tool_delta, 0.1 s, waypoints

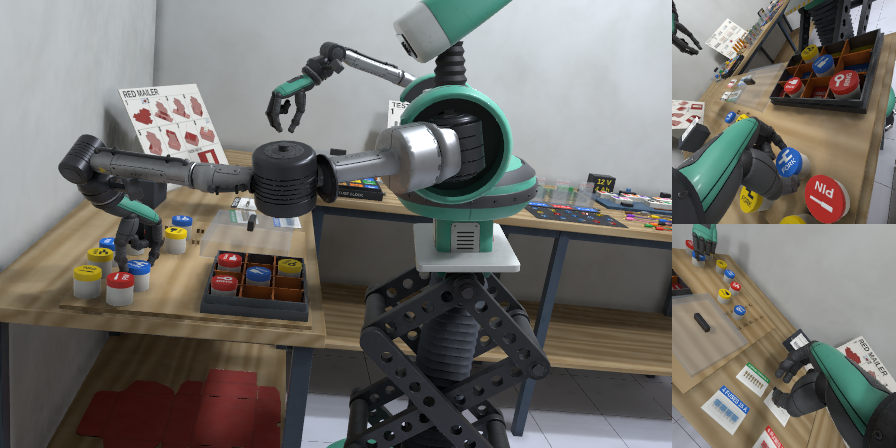R -97 254 1674, -1 100 0, -94 -1 -33, 16, tips 15 31 124, 24 62 125, 6 62 125, -10 40 66, -22 39 59. L -298 441 1110, 0 100 1, -57 1 -82, 27, tips 15 -17 125, 15 -74 126, 7 -44 74, -10 -40 66, -21 -39 60. Camera 1298, 4 28 96, 99 -13 0

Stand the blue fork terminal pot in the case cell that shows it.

R500501500500500498501t500501500i500499500m500499500r500500500l500500500 L500501499500500500484t501488498i502512498m500500497r500500497l501500497
